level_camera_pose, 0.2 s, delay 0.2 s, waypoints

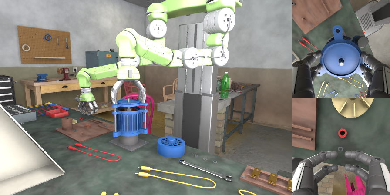R -369 336 1187, 4 100 8, -90 0 43, 15, tips 18 -15 131, 18 16 130, -18 16 131, -18 -15 131. L -75 165 793, 0 100 0, 96 0 29, 98, tips 18 57 148, 18 -56 147, -18 -57 147, -18 58 148. Base. Camera 356, 0 18 98, 100 -1 0
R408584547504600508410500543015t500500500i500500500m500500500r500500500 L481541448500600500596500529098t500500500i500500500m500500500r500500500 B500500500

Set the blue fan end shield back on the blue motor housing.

R408588546504600508410500543015m500499500r500501500 L481543448500600500596500529082t499464497i505560487m505561486r505433485 B499500500
